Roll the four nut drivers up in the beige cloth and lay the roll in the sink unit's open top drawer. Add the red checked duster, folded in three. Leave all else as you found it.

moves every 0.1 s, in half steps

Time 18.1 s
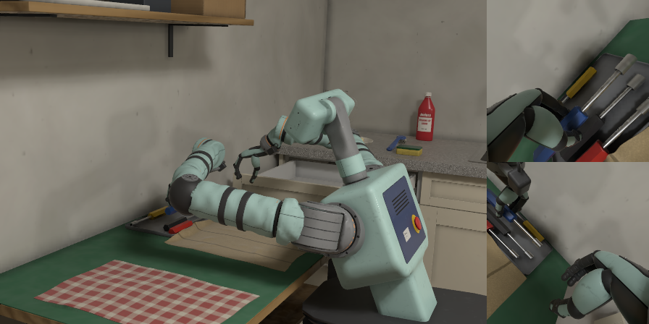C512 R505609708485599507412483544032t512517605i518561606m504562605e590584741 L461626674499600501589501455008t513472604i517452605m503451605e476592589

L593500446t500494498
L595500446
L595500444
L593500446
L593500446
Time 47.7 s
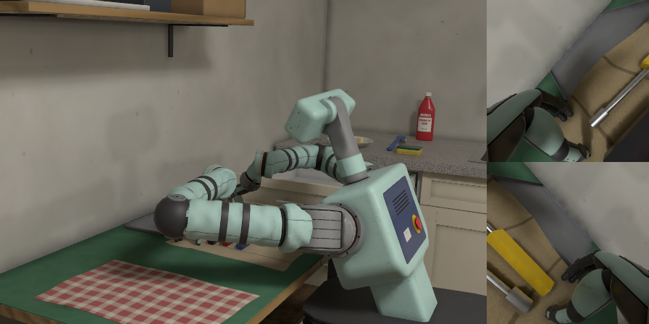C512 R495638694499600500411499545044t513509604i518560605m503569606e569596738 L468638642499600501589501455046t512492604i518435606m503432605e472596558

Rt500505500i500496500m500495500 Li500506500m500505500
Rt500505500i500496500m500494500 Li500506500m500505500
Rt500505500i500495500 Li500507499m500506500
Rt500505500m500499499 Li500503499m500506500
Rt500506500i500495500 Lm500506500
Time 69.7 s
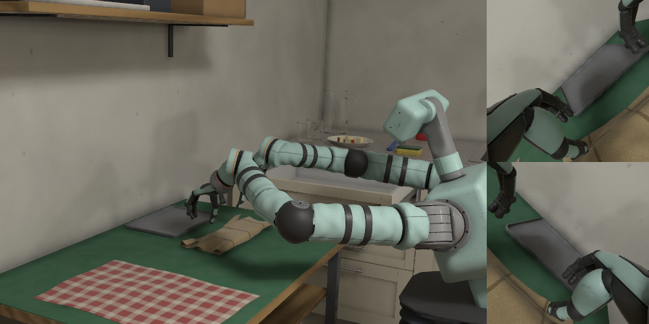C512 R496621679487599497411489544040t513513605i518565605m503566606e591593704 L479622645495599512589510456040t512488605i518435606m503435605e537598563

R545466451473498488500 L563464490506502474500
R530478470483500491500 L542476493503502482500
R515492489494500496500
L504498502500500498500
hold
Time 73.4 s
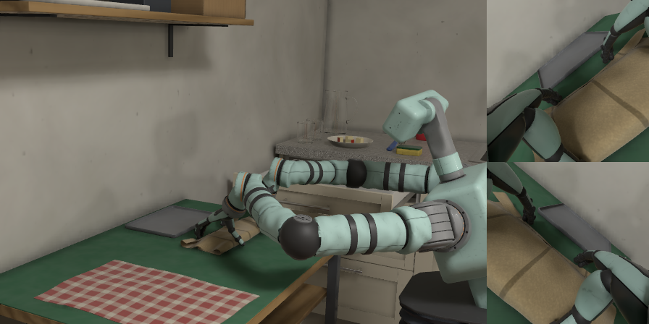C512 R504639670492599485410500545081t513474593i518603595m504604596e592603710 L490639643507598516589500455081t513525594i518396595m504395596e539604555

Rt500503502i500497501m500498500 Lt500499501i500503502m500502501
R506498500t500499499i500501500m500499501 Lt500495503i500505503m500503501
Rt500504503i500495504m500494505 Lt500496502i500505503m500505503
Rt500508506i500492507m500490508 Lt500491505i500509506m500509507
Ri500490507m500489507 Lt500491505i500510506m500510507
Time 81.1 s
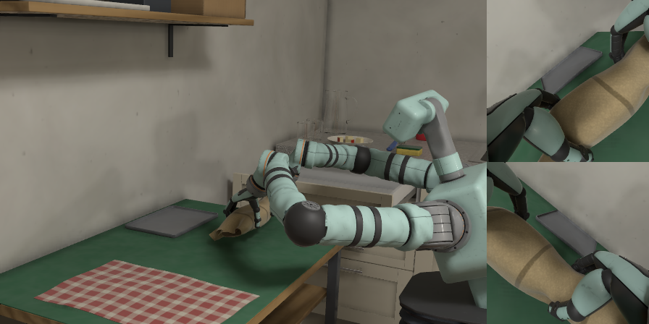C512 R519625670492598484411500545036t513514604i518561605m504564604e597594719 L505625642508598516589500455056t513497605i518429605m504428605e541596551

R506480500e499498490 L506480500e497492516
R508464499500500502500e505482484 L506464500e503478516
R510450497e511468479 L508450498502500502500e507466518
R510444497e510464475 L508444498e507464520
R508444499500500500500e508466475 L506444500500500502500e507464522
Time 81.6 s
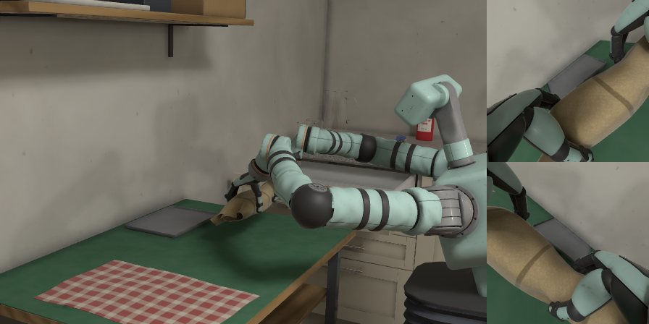C512 R520613669491598485411498545036t513514604i518561605m504564604e600584717 L506612642507598517589502455056t513497605i518429605m504428605e543586551

R504452502e508470475 L502452502e505466524
R504462500e508474475 L502460502e507470522
R504462500e508472475 L504462500e507468522
R506460500e508472475 L504462500e507470522
R508458499e508474475 L504458500t501481499e505470524
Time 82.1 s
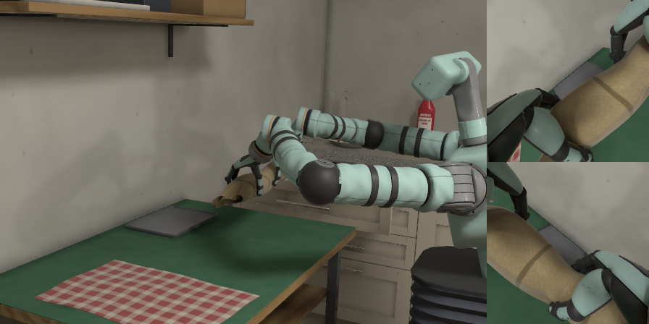C512 R520603669491598485411499545036t513514604i518560605m504564604e604573712 L506602642506598516589502455056t513497605i518429605m504428605e547574552

R506460502e506474474 L504460500e505470524
R504464502e506476474 L504464502e506474526
R504466502e504478472 L502464502e506474526
R506466502e504480470 L502466500500500500500e506476528
R506472500e504482468 L504472500e508478528
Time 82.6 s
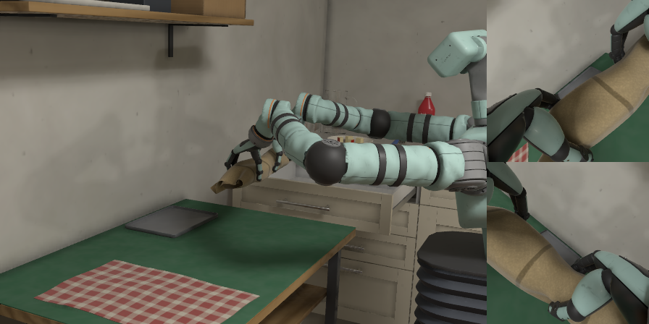C512 R520592670491598485411499545036t513514604i518560605m504564604e607564708 L505592642507598516589501455056t513497605i518429605m504428605e550564554

R506482500498500498500e502492470 L504482500500500500500e506486528
R506496502e497508476 L504496500500500498500
Re493514484 L502502502
hold
hold
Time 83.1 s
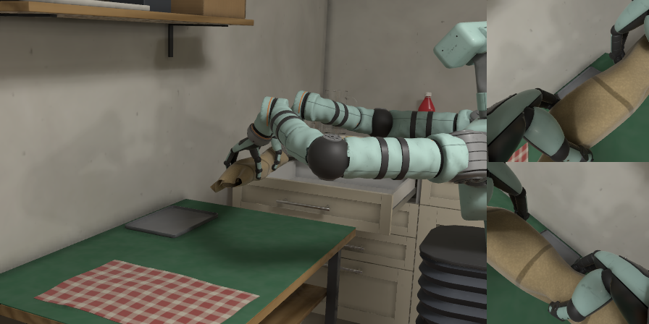C512 R519592670492598484411500545036t513514604i518560605m504564604e608564705 L505592642508598516589500455056t513497605i518429605m504428605e552561555

hold
hold
hold
hold
hold
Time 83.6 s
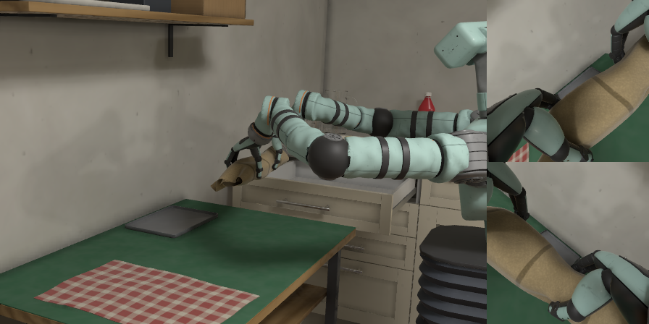C512 R519591670492598484411500545035t513514604i518560605m504564604e608563706 L505591642508598516589500455056t513497605i518429605m504428605e552561554

hold
B500499500
R508496499 B500498500
B501496500
B501495500
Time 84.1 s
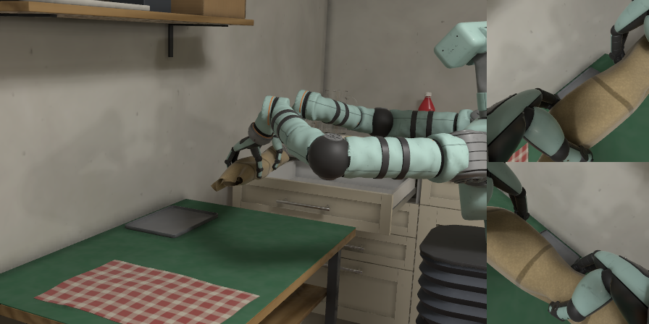C512 R520591671492598484411500545035t513514604i518560605m504564604e609563707 L506591643508598516589500455056t512497605i518429605m504428605e552561555

B501494500
B502493500
B502492500
B502491500
B502491500
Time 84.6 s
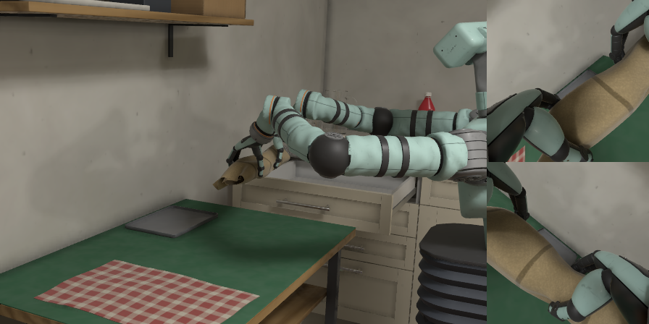C512 R521591675492598484411500545035t513514604i518560605m504564604e610563711 L507591648508598516589500455056t512497605i518429605m504428605e553561559

B502490500
B502490500
B502490500
B502490500
B502490500
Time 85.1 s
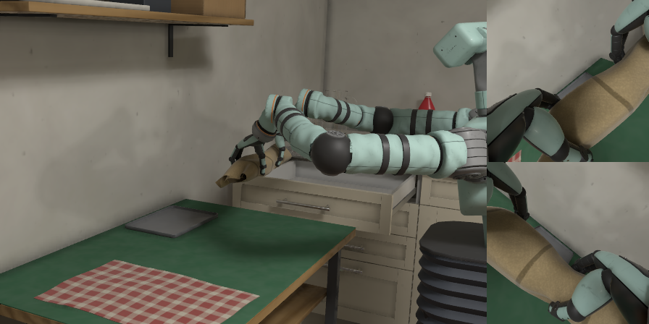C512 R522591681492598484411500545035t513515604i518560605m504564604e611563716 L508591653508598516589500455056t512497605i518429605m504428605e554561565

B502491500
B502492500
B502493500
B501494500
B501495500
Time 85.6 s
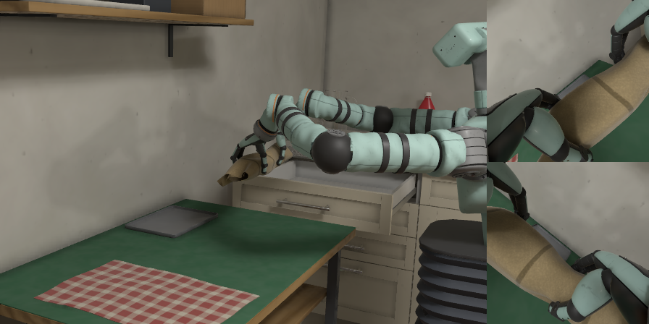C512 R523591685492598484411500545035t512515604i518560605m504564604e612563720 L509591657508598516589500455056t512497605i518429605m504428605e555561569

B501496500
B501497500
hold
hold
B500499500
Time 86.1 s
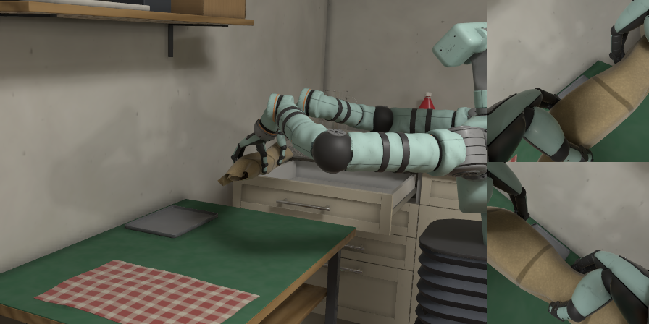C512 R523591686492598484411500545035t512515604i518560605m504564604e612563721 L509591658508598516589500455056t512497605i518429605m504428605e556561570

B500497500
B501495500
B502494500
B502494500
B501493500
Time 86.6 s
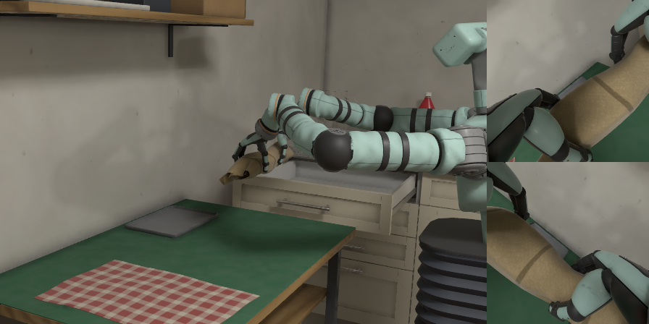C512 R524591689492598484411500545035t512515604i518560605m504564604e613563724 L510591661508598516589500455056t512497605i518429605m504428605e556561573

B501491500
B502491500
B502491500
B502490500
B502490500
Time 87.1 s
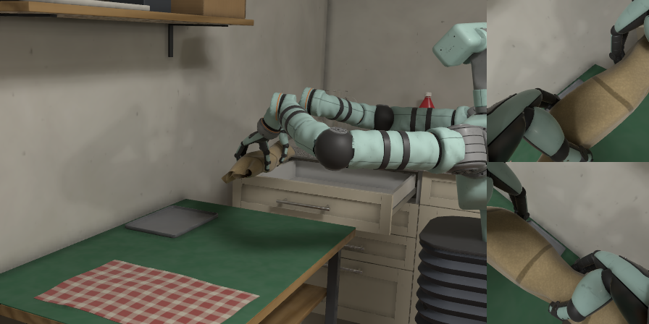C512 R526591694492598484411500545035t512515604i518560605m504564604e614563729 L511591666508598516589500455056t512497605i518429605m504428605e558561578

B503490500
B502490500
B502491500
B502491500
B502492500
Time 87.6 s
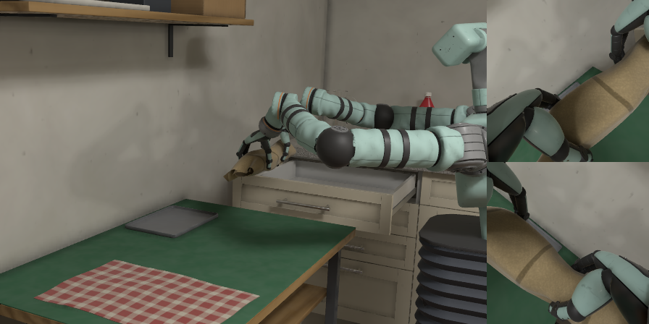C512 R527591699492598484411500545035t512515604i518560605m504564604e616563734 L513591671508598516589500455056t512497605i518429605m504428605e559561583

B501493500
B501495500
B501496500
B501497500
hold
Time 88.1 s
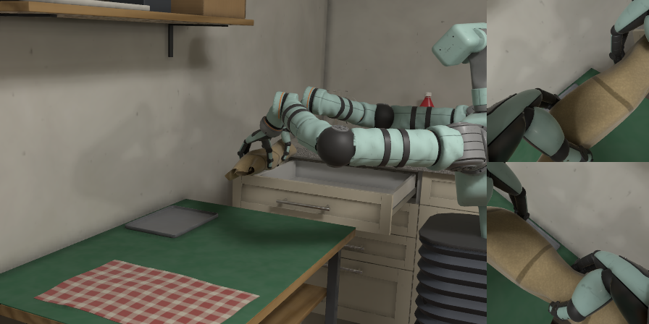C512 R527591701492598484411500545035t512515604i518560605m504564604e616563737 L513591674508598516589500455056t512497605i518429605m504428605e560561586

hold
B500499500
B500497500
B501496500
B501495500
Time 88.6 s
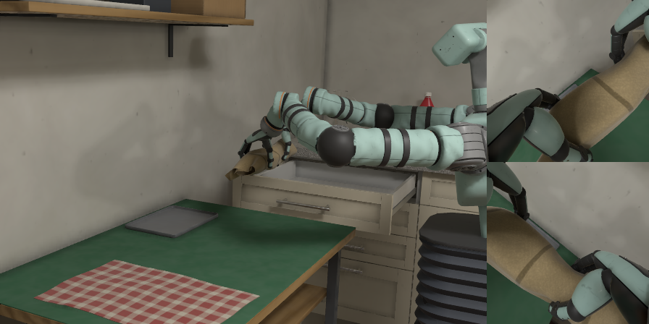C512 R528591702492598484411500545035t512515604i518560605m504564604e617563738 L514591674508598516589500455056t512497605i518429605m504428605e560561587

B501494500
B502492500
B502491500
B502491500
B502491500
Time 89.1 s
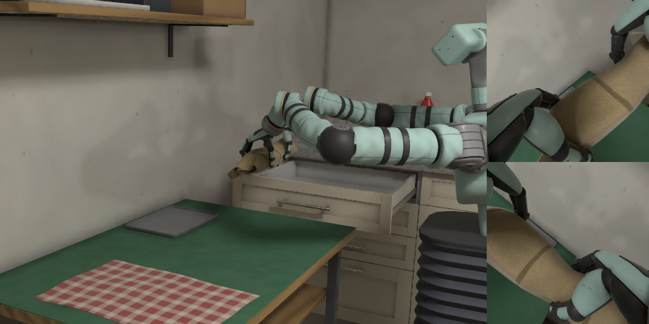C512 R529591706492598484411500545035t512515604i518560605m504564604e618563742 L515591679508598516589500455056t512497605i518429605m504428605e561561591

B502490500
B502490500
B502490500
B502490500
B502491500
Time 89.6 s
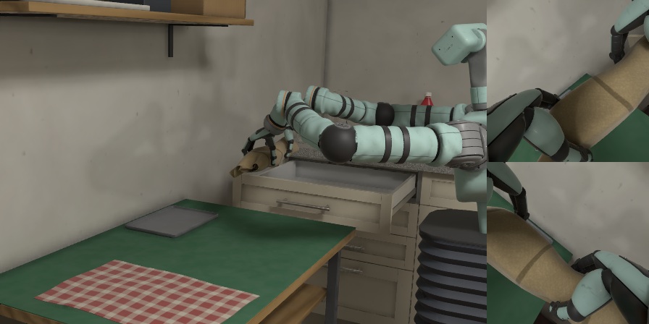C512 R530591712492598484411500545035t512515604i518560605m504564604e619563748 L516591684508598516589500455056t512497605i518429605m504428605e563561596

B502492500
B502492500
B502493500
B501494500
B501495500
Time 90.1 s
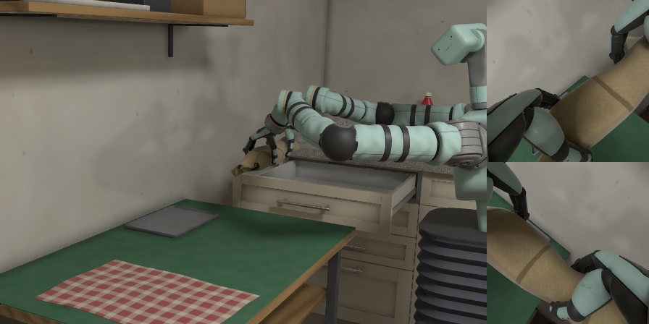C512 R531591716492598484411500545035t512515604i518560605m504564604e620563752 L517591688508598516589500455056t512497605i518429605m504428605e563561600

B501496500
hold
hold
B500499500
B500498500
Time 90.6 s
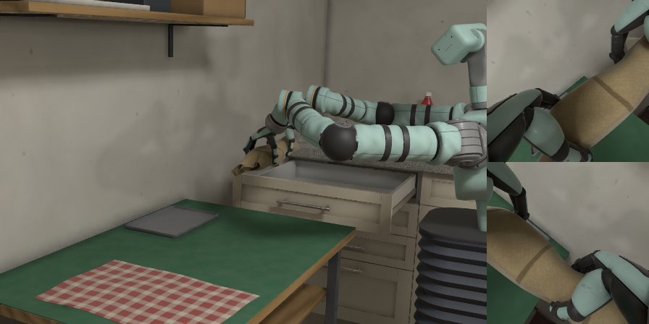C512 R532591717492598484411500545035t512515604i518560605m504564604e620563753 L517591689508598516589500455056t512497605i518429605m504428605e564561602

B501497500
B501495500
B501494500
B502493500
B502492500
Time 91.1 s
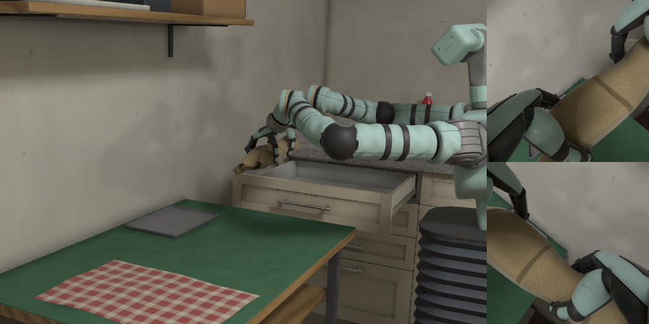C512 R532591720492598484411500545035t512515604i518560605m504564604e621563756 L518591693508598516589500455056t512497605i518429605m504428605e564561604

B502491500
B502491500
B502491500
B502490499
B502490499
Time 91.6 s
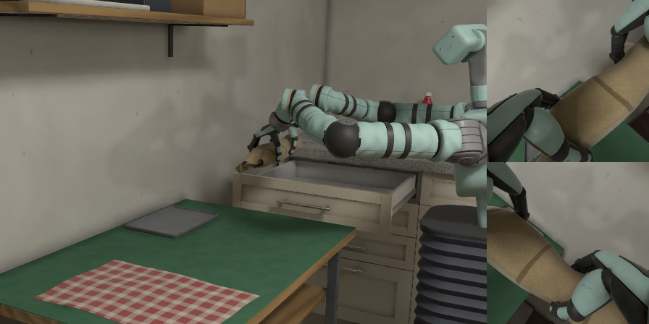C512 R535591726492598484411500545035t512515604i518560605m504564604e622563761 L521591699508598516589500455056t512497605i518429605m504428605e566561610

B502491500
B502491500
R498500492 B502491500
B502491500
B502492500
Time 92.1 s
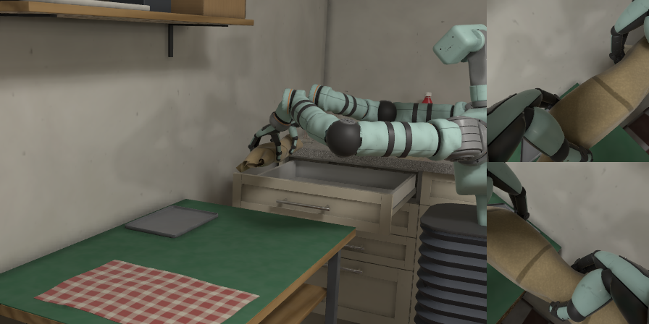C512 R535591731492598484411500545035t512515604i518560605m504564604e623563764 L521591703508598516589500455056t512497605i518429605m504428605e567562615

B501493500
R504496496 B501494500
L502496494 B501496500
B501497500
hold
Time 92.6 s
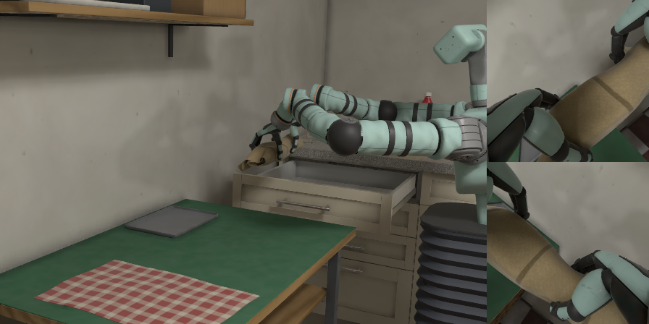C512 R536591733492598484411500545035t512515604i518560605m504564604e624563767 L522591706508598516589500455056t512497605i518429605m504428605e568562618

hold
B500499500
B500497500
B501496500
B501495500
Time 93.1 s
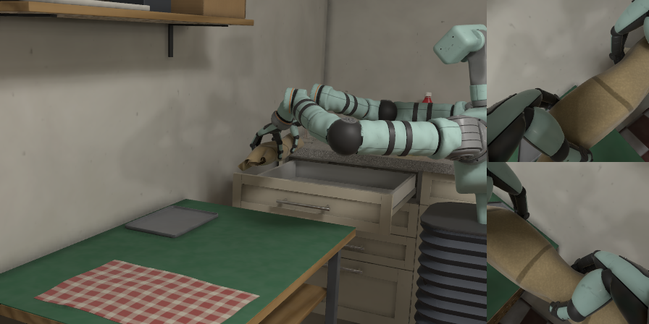C512 R536591735492598484411500545035t512515604i518560605m504564604e624563768 L522591707508598516589500455056t512497605i518429605m504428605e568562619

B501494500
B502493500
B502492500
B502491500
R504496498 B502490500
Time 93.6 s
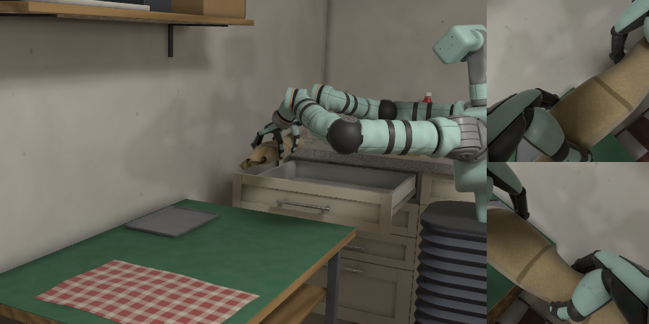C512 R537591739492598484411500545035t512515604i518560605m504564604e625563772 L523591711508598516589500455056t512497605i518429605m504428605e569562623

B502490500
B502490500
B502490500
B502490500
B502491500
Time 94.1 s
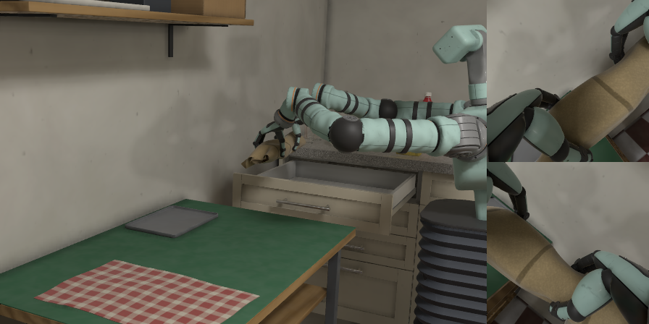C512 R539591744492598484411500545035t512515604i518560605m504564604e627563778 L525591717508598516589500455056t512497605i518429605m504428605e570562628

B502491500
B502492500
B502493500
B501494500
B501495500
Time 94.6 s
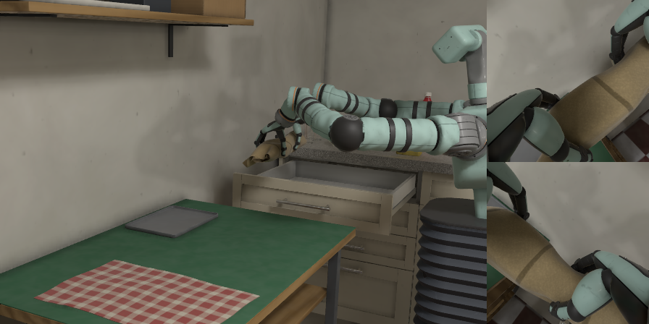C512 R540591748492598484411500545035t512515604i518560605m504564604e628563782 L525591721508598516589500455056t512497605i518429605m504428605e572562632

B501496500
hold
hold
B500498500
B501496500
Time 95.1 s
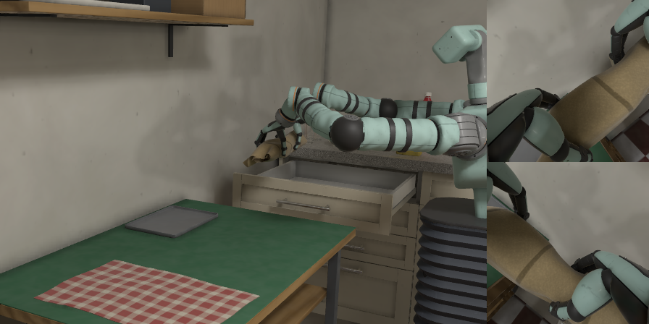C512 R540591749492598484411500545035t512515604i518560605m504564604e628563783 L526591722508598516589500455056t512497605i518429605m504428605e572562634

B502494500
B502493500
B502492500
B502491500
B501492500
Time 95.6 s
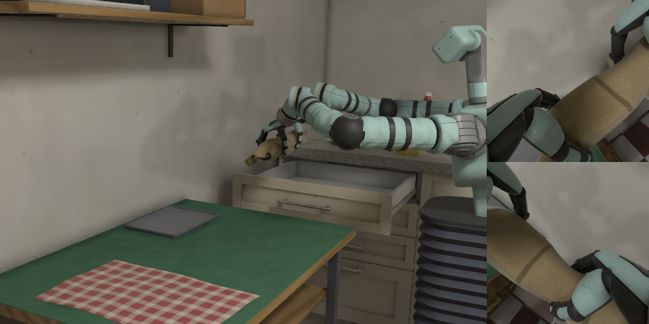C512 R541591754492598484411500545035t512515604i518560605m504564604e629563787 L527591726508598516589500455056t512497605i518429605m504428605e573562638

B501495500
hold
hold
hold
hold
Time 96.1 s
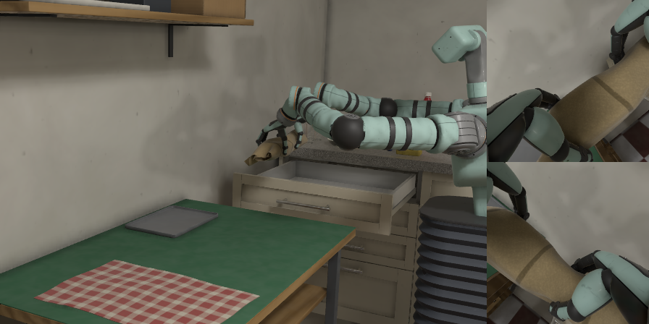C512 R541591754492598484411500545035t512515604i518560605m504564604e629563788 L527591727508598516589500455056t512497605i518429605m504428605e573562639

hold
R538506528 L538506528
R572514556 L572516556
R585518571 L584518569
R585518571 L584518569
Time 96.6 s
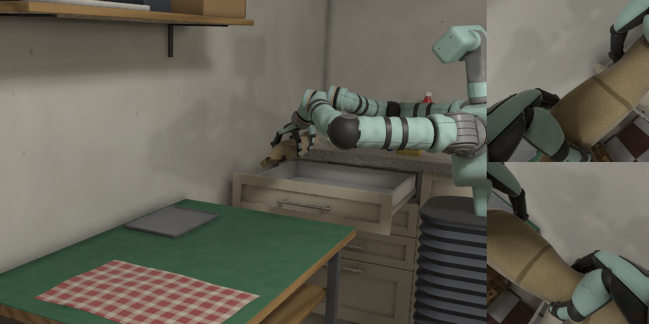C512 R553594765491598484411499545035t512515604i518560605m504564604e638568803 L539594737508598516589500455056t512497605i518429605m504428605e572562645

R584518567 L582518565
R582518565 L580518563
R580518565 L578518563
R582518567 L580518565
R582518569 L582518567500500500500
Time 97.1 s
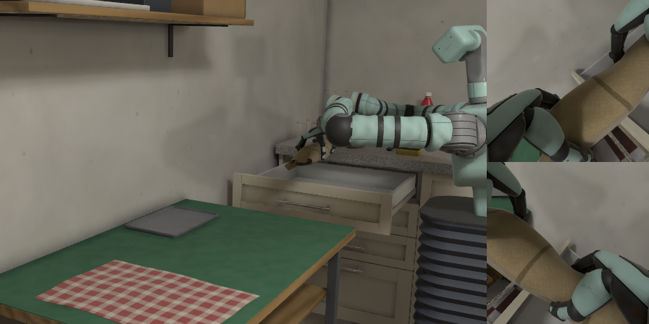C512 R577601786491598484411499545035t512515604i518560605m504564604e659572823 L563601759508598516589500455056t512497605i518429605m504428605e572564663

R582520567 L582518565
R582518567 L580518563
R582518567 L580518563
R582518567 L580518563
R582518567 L582518565
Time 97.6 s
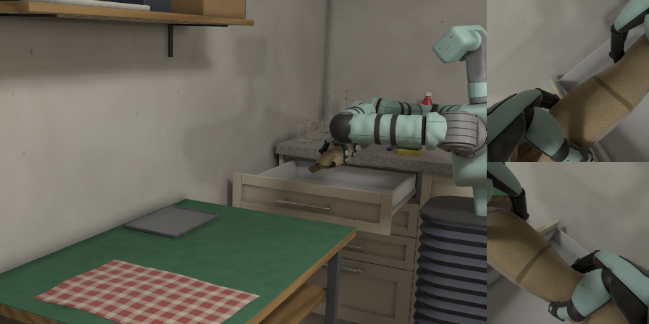C512 R597606804491598484411499545035t512515604i518560605m504564604e688572835 L583606776508599515590500455056t513497605i518429605m504428605e577565685

R582516567 L580516565
R580516567502498498500 L580516563
R580518565 L580518563
R574516559500500498500 L574516557t501481499i499516499m500501500
R546506535 L546508533
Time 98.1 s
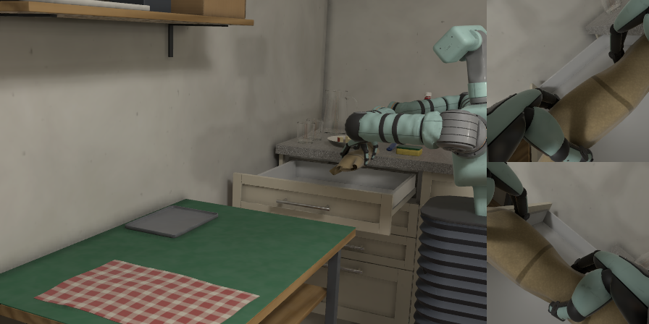C512 R620612824492598484410499544035t512515604i518560605m504564604e716560834 L606612796507599515590500455056t513497605i518429605m504429605e592567707

R517500511
L500498494
R498496494
hold
hold
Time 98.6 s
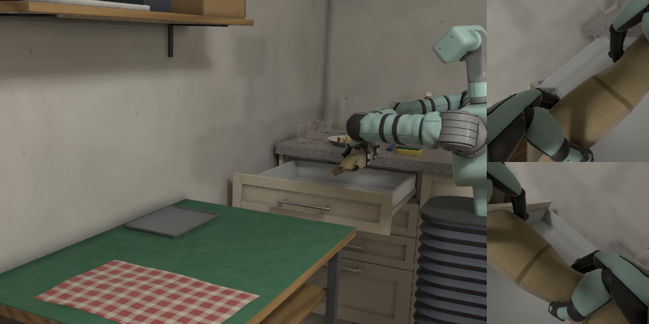C512 R620612824492598484410500544035t512515604i518560605m504564604e718558834 L606612796508598516589500455055t513497605i518429605m504429605e593568709

hold
hold
hold
hold
hold
hold
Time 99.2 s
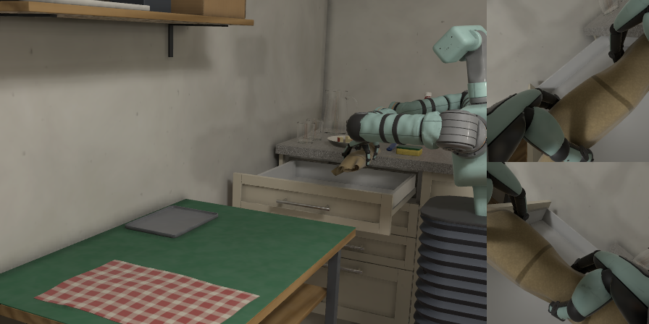C512 R620612824492598484410500544035t512515604i518560605m504564604e718558834 L606612796508598516589500455055t513497605i518429605m504429605e593568708

R504540496 L504538494
R506582496 L504580494
R506598496 L504596494
R506596496 L505594492t501480499
R506590494 L505590492e525548508
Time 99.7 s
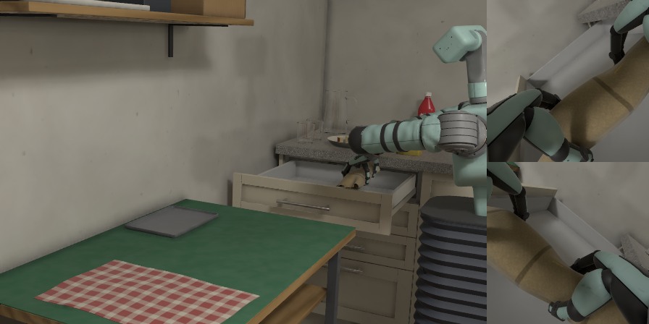C512 R621632824492598484410500544035t513515604i518560605m504564604e717570834 L607632796508599515590500455055t513497605i518429605m504430605e595579708

R508582494 L505582492e527542510
R506568494 L503566492e527538508
R502552496 L502552494e525530508
R492534502 L490536499
R480520507 L478520505
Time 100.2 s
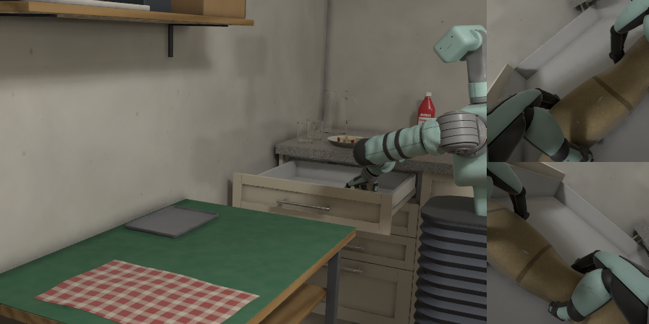C512 R621650824492598484410500544035t513515604i518560605m504564604e715583833 L607650796508598516589500455055t513497605i518429605m504430605e599588709

R469506512 L471506510
R465500516 L465500512
R463496516 L461496512
R465494514 L463496510
R478494507 L478496503
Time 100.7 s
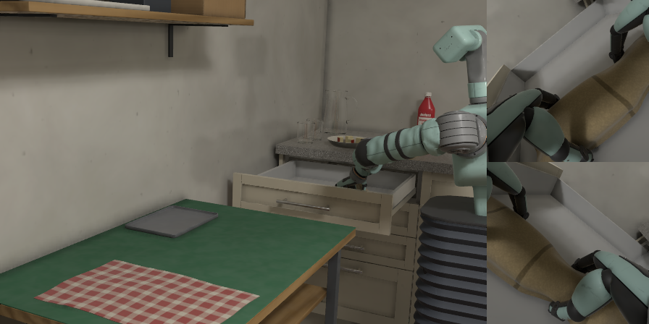C512 R611651829492598484410500544035t513515604i518560605m504564604e707588832 L597651801508599515589500455055t513497605i518429605m504430605e601588710

L494494498
hold
hold
hold
hold
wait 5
